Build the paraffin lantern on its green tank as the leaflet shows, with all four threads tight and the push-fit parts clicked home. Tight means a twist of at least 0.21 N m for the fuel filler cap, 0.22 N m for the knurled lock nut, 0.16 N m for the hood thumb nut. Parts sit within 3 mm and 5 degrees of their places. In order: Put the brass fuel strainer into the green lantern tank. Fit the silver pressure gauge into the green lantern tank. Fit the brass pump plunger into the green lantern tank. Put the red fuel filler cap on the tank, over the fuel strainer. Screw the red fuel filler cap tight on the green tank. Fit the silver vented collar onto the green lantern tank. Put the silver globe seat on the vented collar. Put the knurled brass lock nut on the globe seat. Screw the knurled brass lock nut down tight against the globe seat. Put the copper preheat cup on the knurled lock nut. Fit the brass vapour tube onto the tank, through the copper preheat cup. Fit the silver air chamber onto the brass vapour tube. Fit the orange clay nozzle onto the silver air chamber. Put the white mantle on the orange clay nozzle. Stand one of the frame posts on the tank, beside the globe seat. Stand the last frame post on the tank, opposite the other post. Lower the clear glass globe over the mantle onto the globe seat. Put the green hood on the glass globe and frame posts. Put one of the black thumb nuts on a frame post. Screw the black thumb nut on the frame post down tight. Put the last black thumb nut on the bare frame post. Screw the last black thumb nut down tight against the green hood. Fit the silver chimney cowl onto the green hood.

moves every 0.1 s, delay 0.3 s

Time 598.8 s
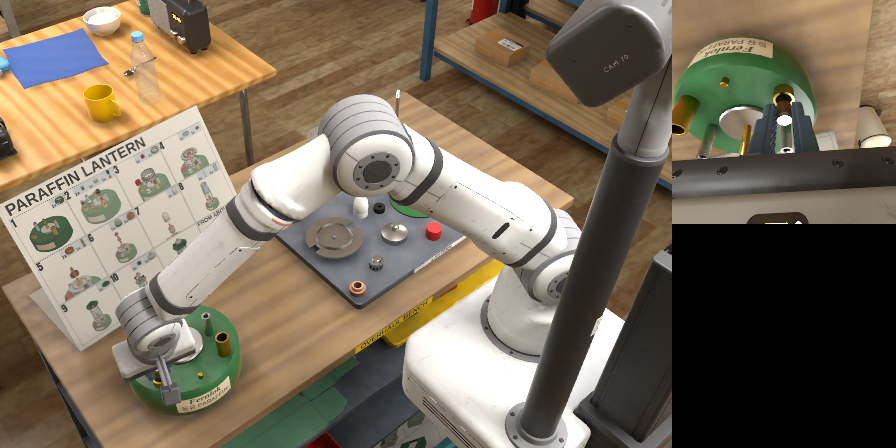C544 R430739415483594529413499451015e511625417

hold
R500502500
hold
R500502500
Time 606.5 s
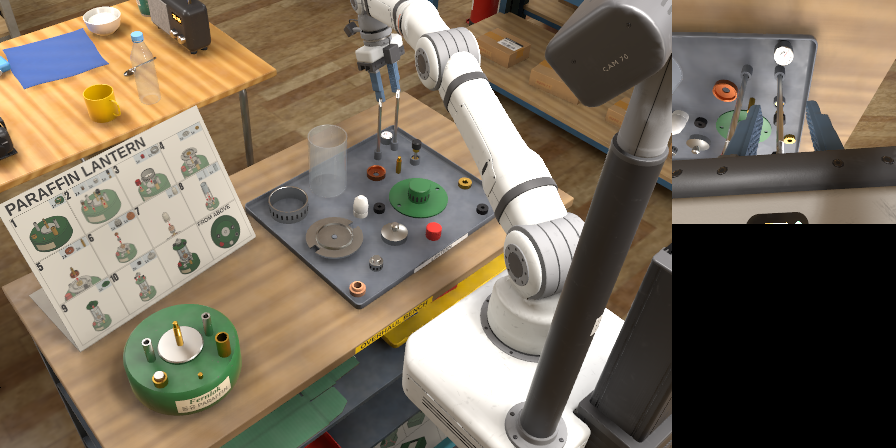C544 R535736600522595479569500573044e553665526

R501519499
R500509500
R500503500
R500500500
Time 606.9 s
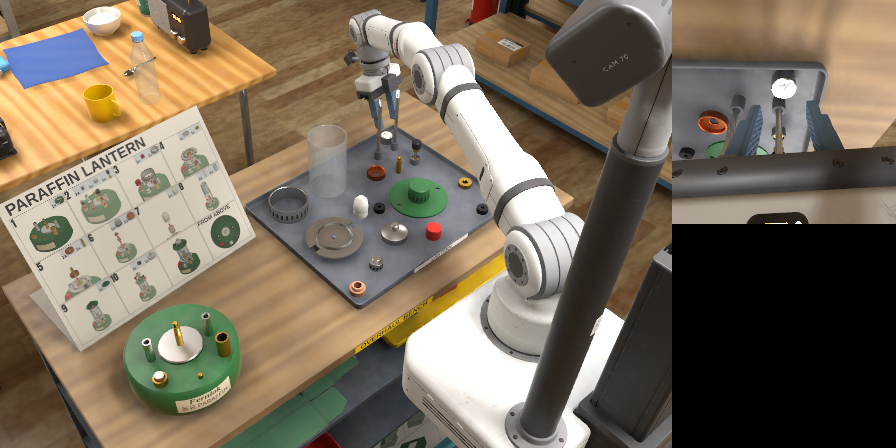C544 R535751600522595479569500573044e552671528

hold
R500501500
R500508500
R500516500
R500517500
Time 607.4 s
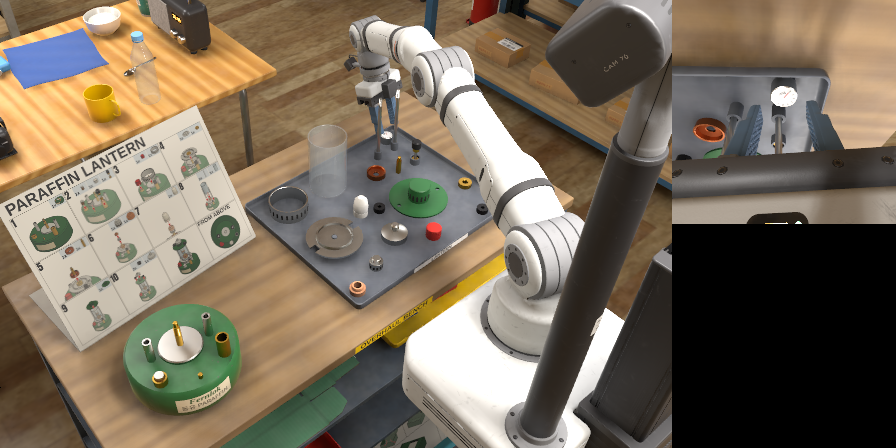C544 R535753600522595479569500573044e552672528

R500513500
R500507500
hold
hold
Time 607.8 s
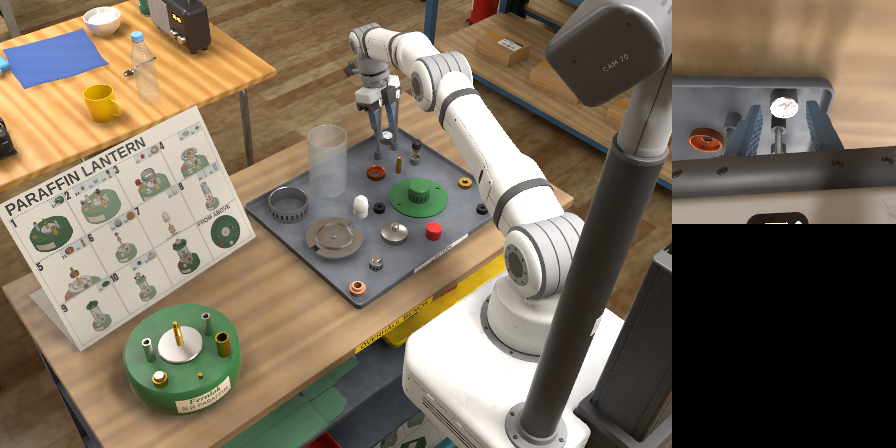C544 R535760600522595479569500573044e552676529

R501499500500500500460
R501499500500500500460
R500500500500500500460
R500500500500500500467
